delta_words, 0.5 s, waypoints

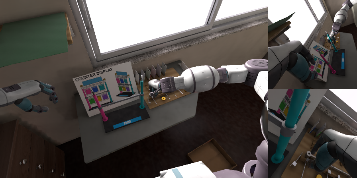R 102 791 606, 0 100 4, -35 -3 94, 11, tips 21 36 153, 23 80 155, 8 54 93. L -375 446 305, 11 98 18, -54 20 -82, 24, tips 21 -35 153, 30 -80 155, 6 -80 155. Base. Camera 865, -4 77 64, 100 5 0

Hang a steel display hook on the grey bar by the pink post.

R right 84 up 5 away 30 tipaway 0t500500500i499500499m500499500 L right 0 open 1t500500500i500500500m500500500
